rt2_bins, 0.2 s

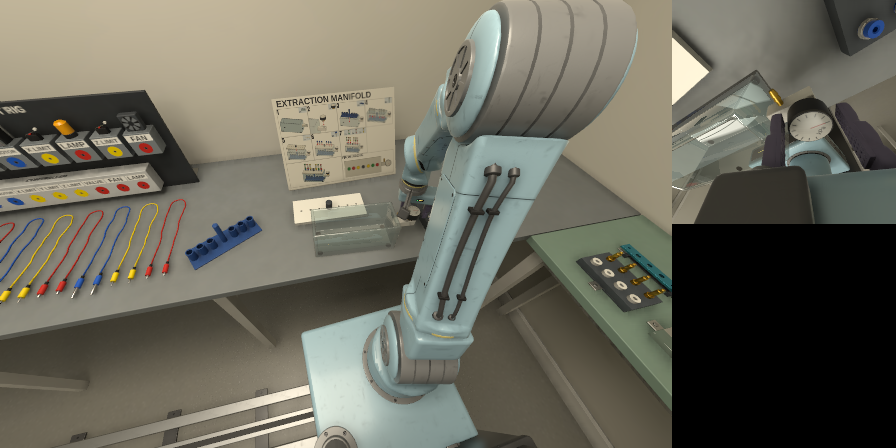R 390 -138 105, 0 0 -100, -43 -90 0, 52. Base. Head -15 52. Camera 13 165 608, 60 -16 -79, -26 -97 0

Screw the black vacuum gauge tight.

0 121 130 128 128 128 210 72 128 128 128 128 128
